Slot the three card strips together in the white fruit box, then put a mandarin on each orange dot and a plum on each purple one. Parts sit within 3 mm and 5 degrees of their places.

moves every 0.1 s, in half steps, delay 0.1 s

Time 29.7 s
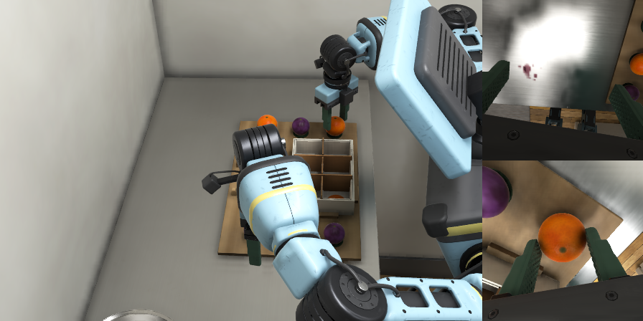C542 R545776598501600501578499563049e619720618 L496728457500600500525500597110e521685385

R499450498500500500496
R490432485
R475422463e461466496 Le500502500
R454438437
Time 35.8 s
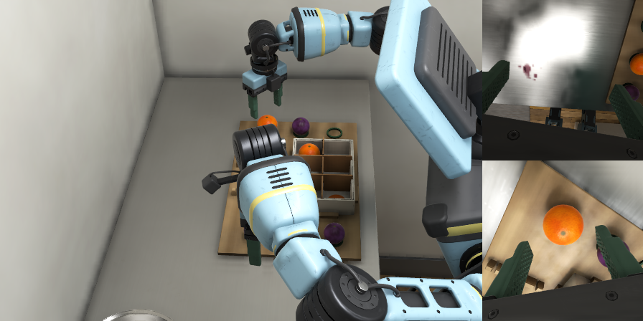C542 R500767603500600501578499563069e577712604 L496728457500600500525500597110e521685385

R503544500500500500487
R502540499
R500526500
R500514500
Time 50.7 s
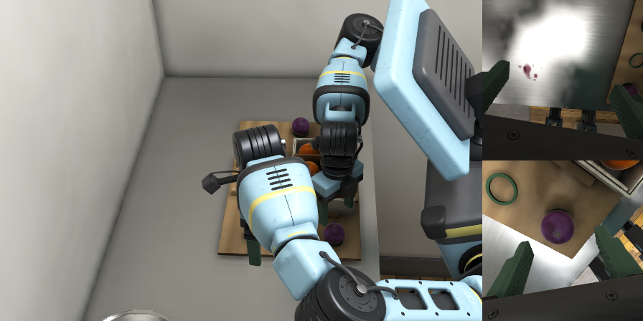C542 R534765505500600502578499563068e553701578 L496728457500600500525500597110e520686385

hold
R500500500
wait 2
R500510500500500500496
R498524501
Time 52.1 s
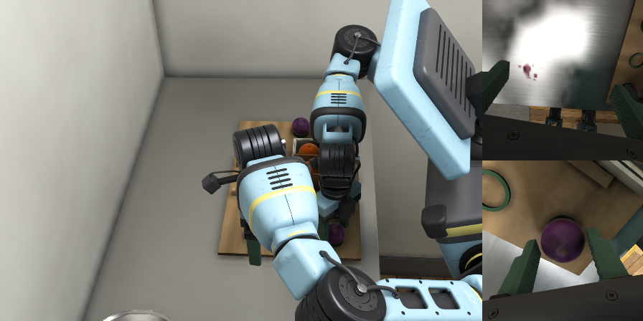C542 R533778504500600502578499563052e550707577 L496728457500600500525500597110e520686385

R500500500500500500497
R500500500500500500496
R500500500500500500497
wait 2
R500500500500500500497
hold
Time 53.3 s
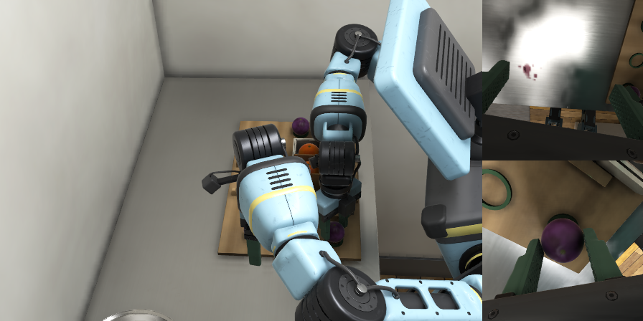C542 R533776504500600502578499563045e551707577 L496728457500600500525500597110e520686385

R493430513
R485420538
R473434568e545474549
R461470598e552498564
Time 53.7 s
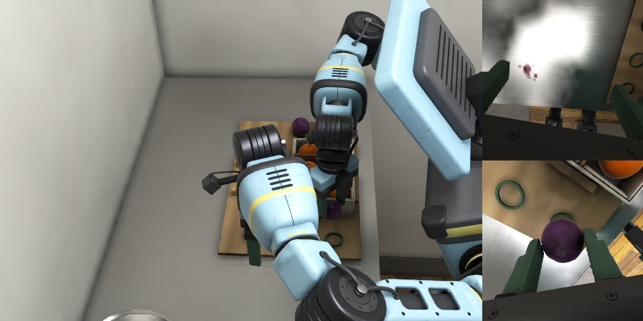C542 R530759512500600501578499563045e557699583 L496728457500600500525500597110e520686385

R459500608e550518565
R464514599e544522554
R472514574501500502500
R482512548
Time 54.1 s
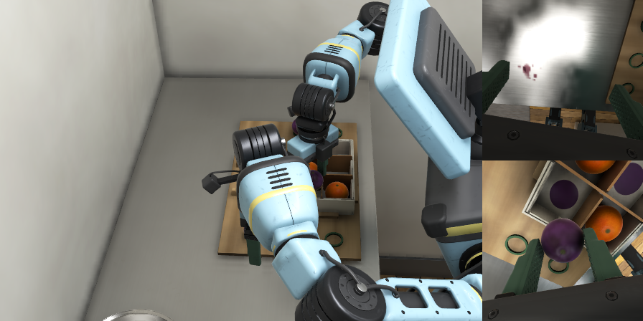C542 R522761533501600501578499562045e567703595 L496728458500600500525500597110e520686385

R490506523
R496504508
hold
hold
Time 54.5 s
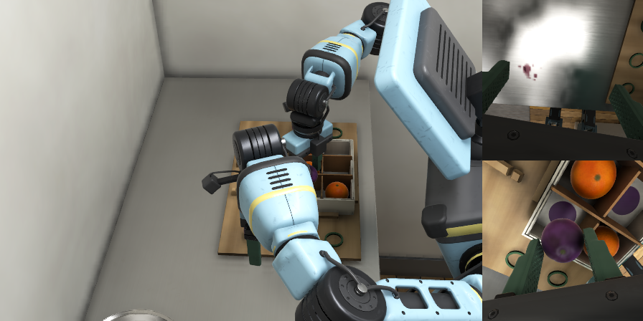C542 R521762536500600502578499563045e568704596 L496728457500600500525500597110e520686385

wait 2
R500510500
R500520500499500498500
R501532502
R501540502499500498500
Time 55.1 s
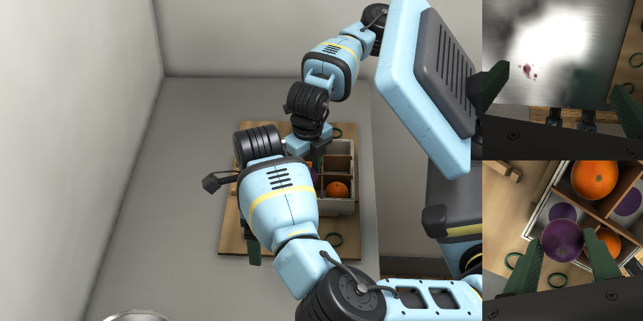C542 R521765536501600501578499563045e568707596 L496728457500600500525500597110e520686385

R501536502
R500530500
R500526500
R500526500
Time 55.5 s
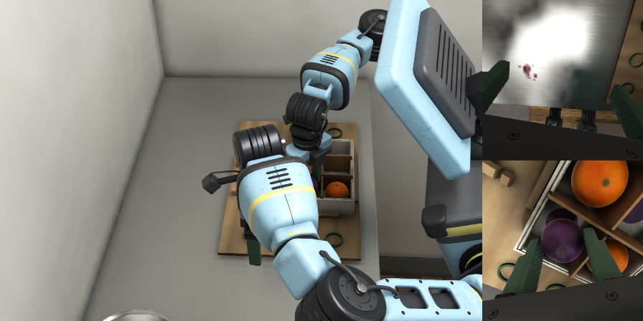C542 R521772536501600501578498563045e567710597 L496728457500600500525500597110e520686385

R500520500
R500514500
hold
R500502500
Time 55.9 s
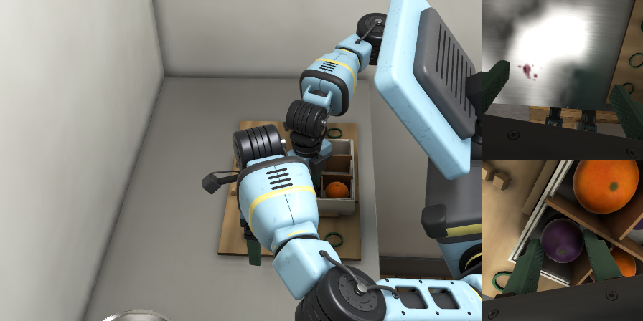C542 R521776536501600501578498563045e567712597 L496728457500600500525500597110e520686385

hold
hold
R500500500500500500504
hold
hold
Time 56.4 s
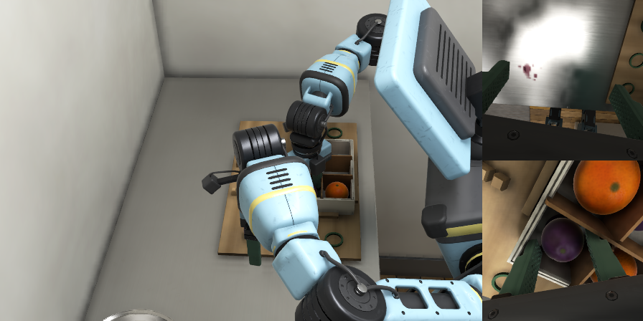C542 R521777536501600501578498563049e567712597 L496728457500600500525500597110e520686385

hold
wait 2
R500490500e502488499
R500478500
R499466498
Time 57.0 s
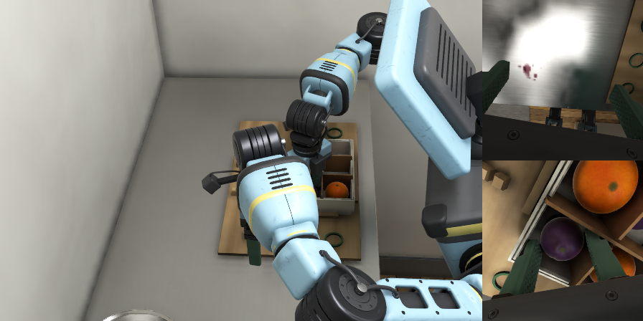C542 R521775536501600501578498563049e567711597 L496727457500600500525500597110e520685385

R497458497
R483452485
R465456472500500500519
R440474451
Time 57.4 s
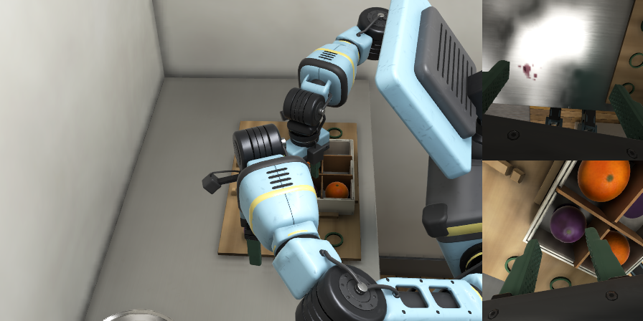C542 R519766534501600501578499563049e566707595 L496728458500600500525500597110e520685385

R420496433e434492425
R411508425
R412508427
R424506438
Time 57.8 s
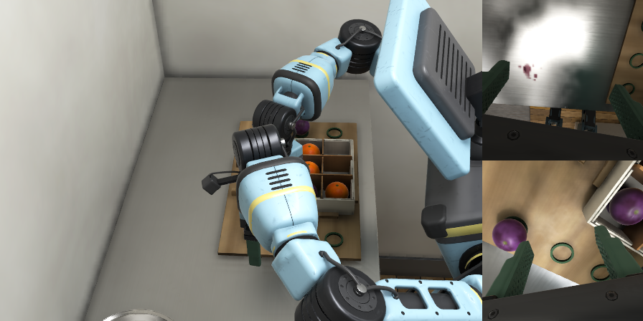C542 R499765518502600501578498563068e550706575 L495728457500600500525500597110e520686385

R438506449
R457504466
R474502480
R488502492
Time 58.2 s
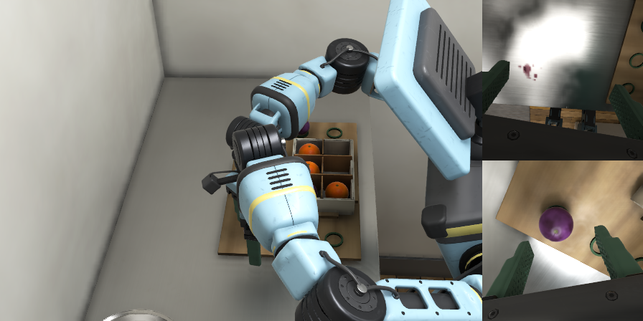C542 R490765510502600501578498563068e544708564 L496728457500600500525500597110e520686385

hold
R500500500
hold
hold
R500512500500500500496
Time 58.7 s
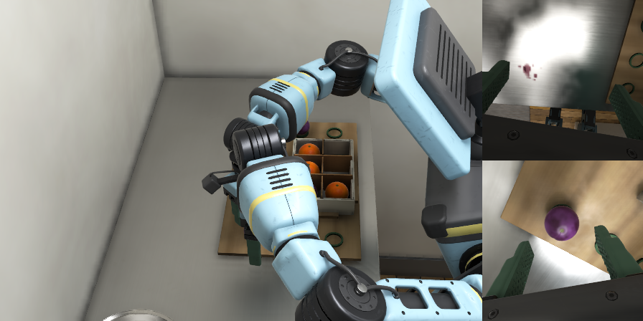C542 R489766509501600501578498563068e544708563 L496728457500600500525500597110e520686385

R498526501
R498542501
R500548500500500500488
R501544502
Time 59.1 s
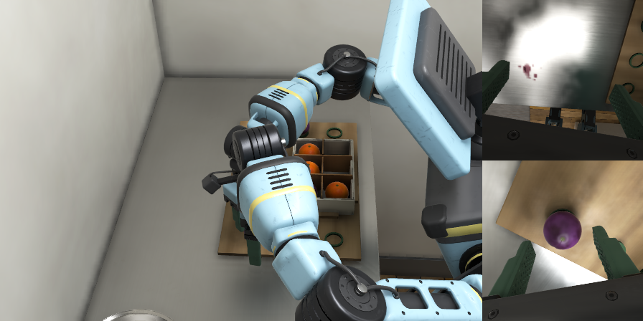C542 R489774509501600501578498563052e543713563 L496728457500600500525500597110e520686385

R500532500
R500514500
R500504500
hold
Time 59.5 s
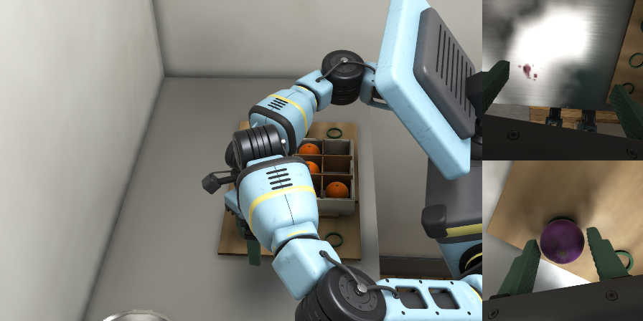C542 R489778509501600501578498563052e543715563 L496728457500600500525500597110e520686385

hold
R500500500498500501497
R500500500498500501496
R500500500500500500500
R500500500500500500497
hold
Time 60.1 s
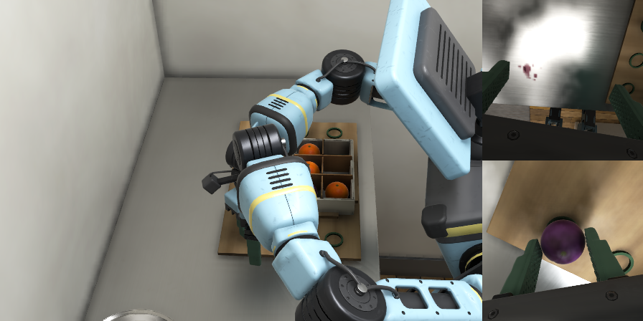C542 R489778509501600501578499563047e543715563 L496728457500600500525500597110e520686385

hold
R500494500
R500488500500500500497
R500474500
R500456500
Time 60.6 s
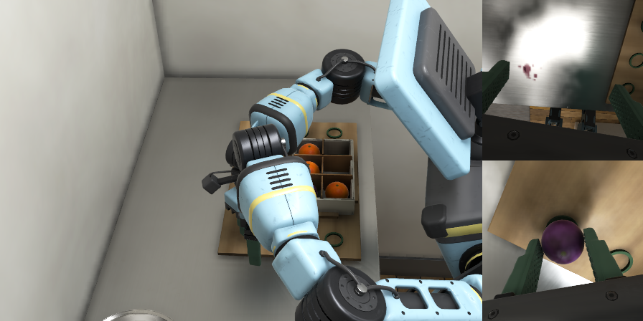C542 R489777509501600501578499563045e543714563 L496728457500600500525500597110e520686385

R507436505e508460504
R520420515
R542430536
R569460557
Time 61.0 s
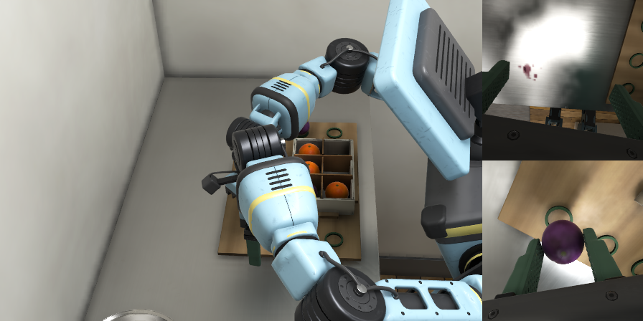C542 R491764511501600501578499563045e545707565 L495728457500600500525500597110e520686385

R586486572
R592498575
R590504574e570498587
R590504574e577498579
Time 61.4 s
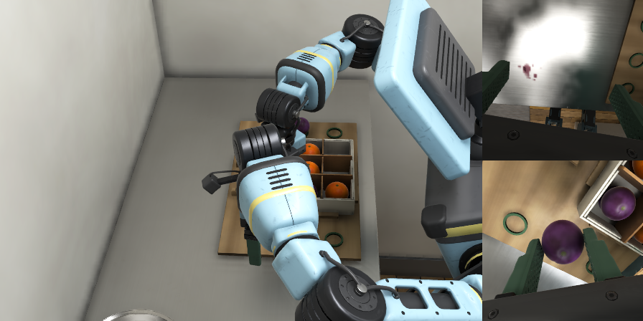C542 R510758527500600500578500563045e561703589 L496728458500600500525500597110e520685385

R590504574500500497500
R593510574
R583506567
R569512557
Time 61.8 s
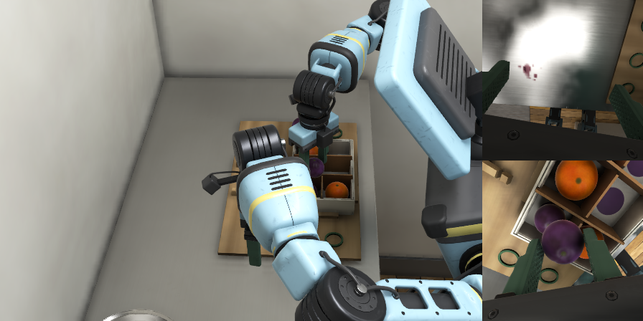C542 R528759541501600500578499562045e575705601 L496728457500600500525500597110e520686385

R552512542
R534508526
R517504515
hold
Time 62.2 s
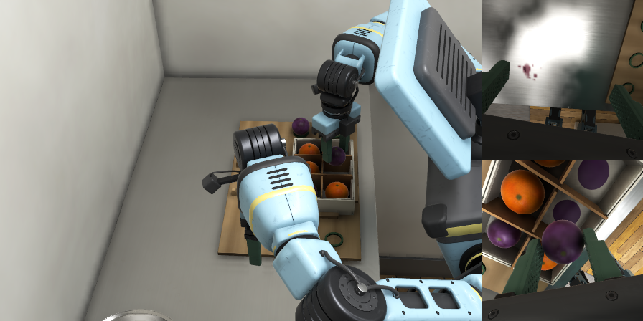C542 R540761551501600500578499563045e589709610 L496728457500600500525500597110e520686385

hold
hold
hold
hold
R500510500e503494500
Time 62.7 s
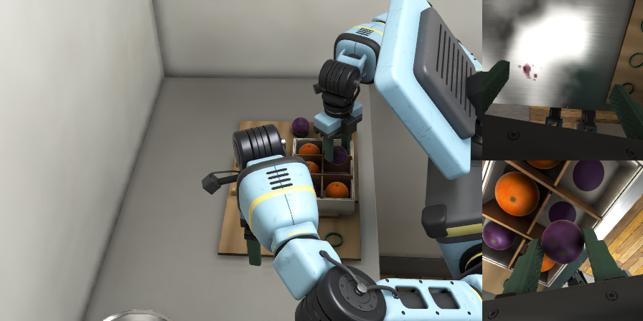C542 R540761551501600501578499563045e589709610 L496728457500600500525500597110e520686385

R500522500e500500500
R500532500
R500538500
R503536500
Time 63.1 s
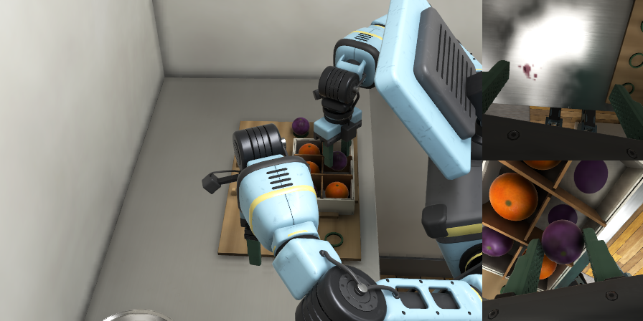C542 R540767551502600501578499563045e589709610 L496728457500600500525500597110e520685385

R503530500
R500528500
R500526500
R500520500
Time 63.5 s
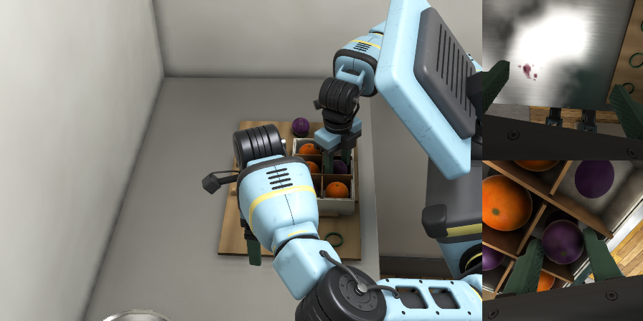C542 R541775551502600501578498563045e588713611 L496728457500600500525500597110e520686385

R500512500
R500506500
hold
hold
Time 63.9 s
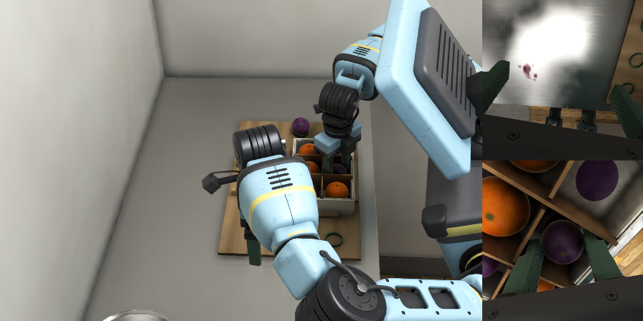C542 R540776551501600501578499563045e588714611 L496728457500600500525500597110e520686385

hold
R500500500500500500504
hold
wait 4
R500490500
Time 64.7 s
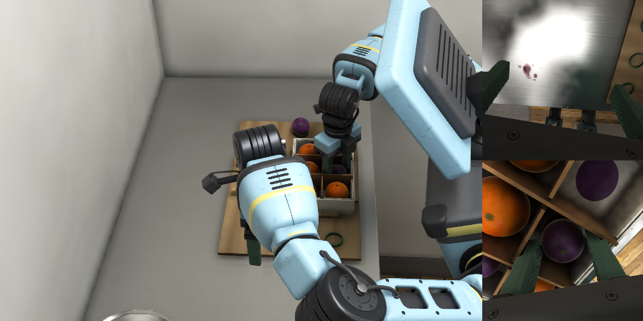C542 R540776551501600501578499563049e588714611 L496728457500600500525500597110e520686385

R500478500
R500466500
R497458503
R492452519
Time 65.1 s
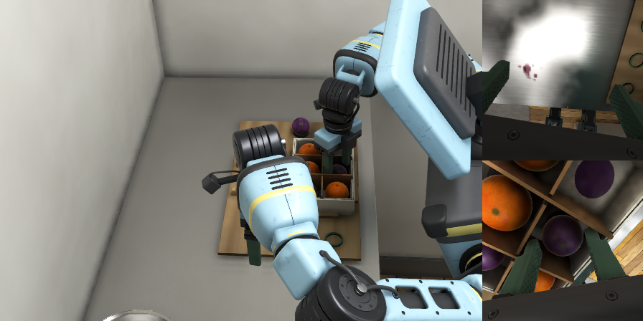C542 R541772551501600500578499563049e589713611 L496728457500600500525500597110e520686385

R486454540500500500519e525484505
R474472570e536492512
R464494596501500502500
R460506607
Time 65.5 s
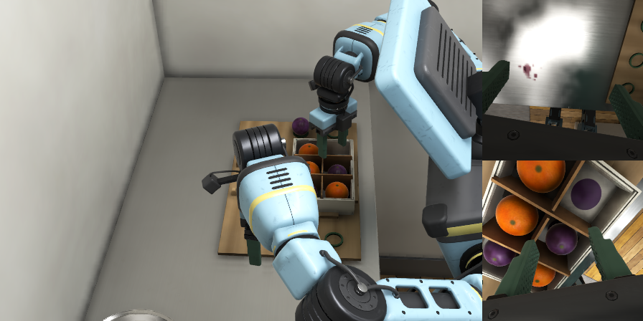C542 R537763560501600500578499563062e593710612 L496727457500600500525500597110e520685385

R459504608
R460504607
R462504603
R466504589e501500502
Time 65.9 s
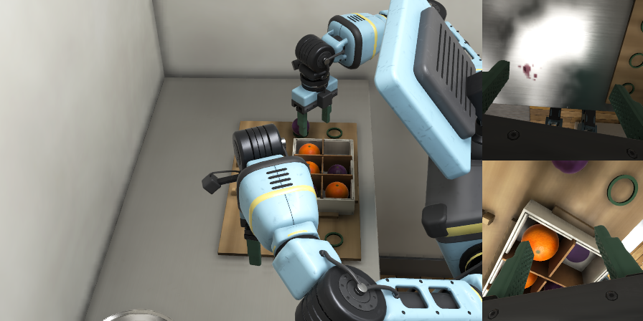C542 R529764584501600500578499563068e599713614 L496728457500600500525500597110e520685385

R474502573501500502500e496496498
R481500549
R487502528
R493502513
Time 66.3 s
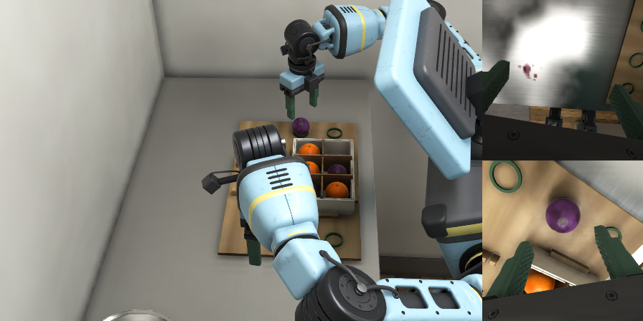C542 R523765600501600500578499563068e598714614 L496728457500600500525500597110e520685385

R498500504
hold
hold
hold
R502512499500500500496
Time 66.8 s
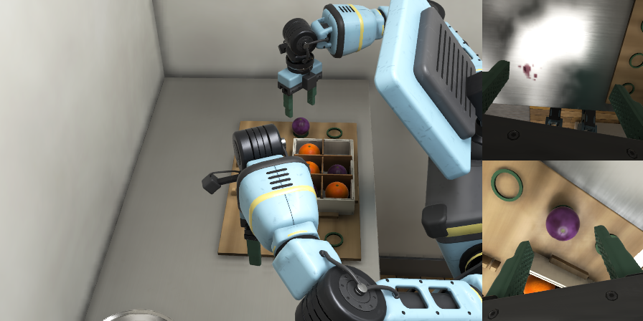C542 R522765601501600501578499563068e598714614 L496728457500600500525500597110e520685385

R502526499
R502542499
R504552499500500500488
R503546500
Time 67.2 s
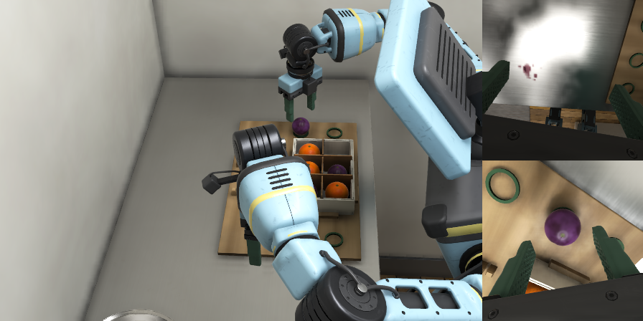C542 R522770601501600501578499563064e598716614 L496728457500600500525500597110e520685385

R502532499
R499516498
R500506500
hold
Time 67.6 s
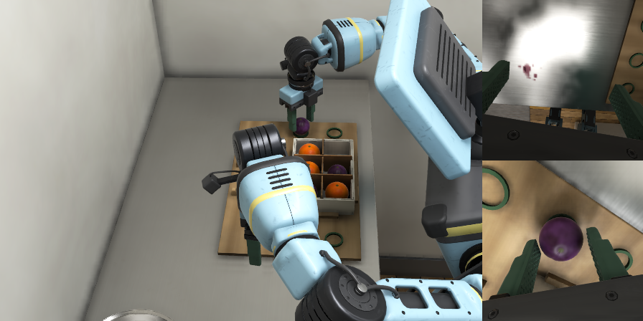C542 R523778601501600501578499563052e598718614 L496728457500600500525500597110e520685385

hold
R500500500500500500497
R500500500500500500496
R500500500500500500497
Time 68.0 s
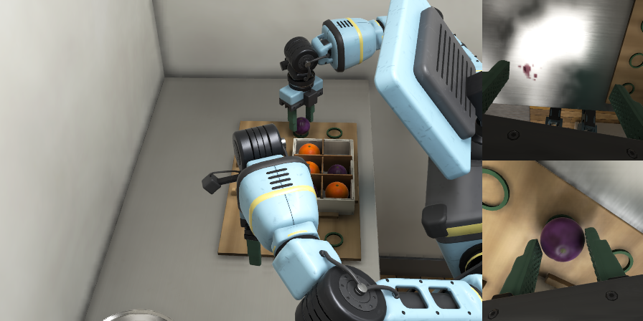C542 R523778601501600501578499563048e598718615 L496728457500600500525500597110e520685385

hold
R500498500
R500490500500500500497
R500480500
R499466498
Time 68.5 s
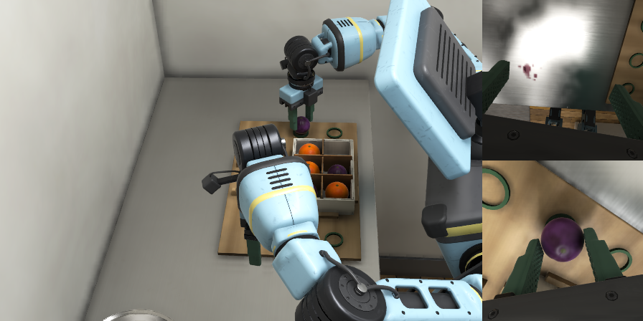C542 R523776601501600501578499563045e598718615 L496728457500600500525500597110e520686385

R500450497
R506430488e504474499
R516420472e507472499
R534442444e518482501
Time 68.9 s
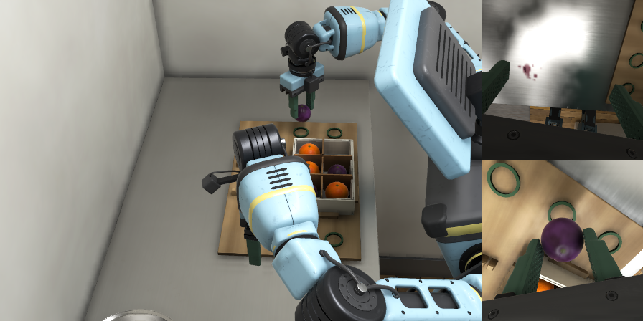C542 R524761598500600501578499563045e599713614 L496727458500600500525500597110e520685385

R551476417e520490502
R558496407
R557506408
R548512420
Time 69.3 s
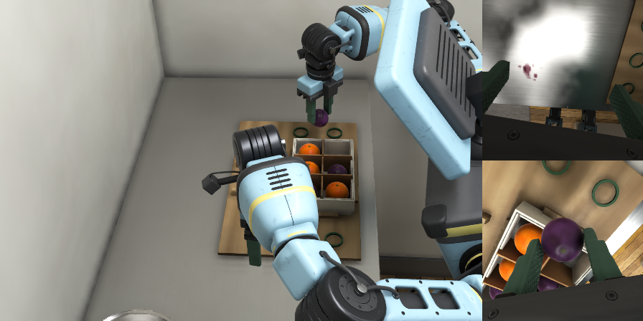C542 R534758582500600501578499563045e603712615 L496728457500600500525500597110e520686385

R540516434
R526514456
R515510475499500498500
R507504489
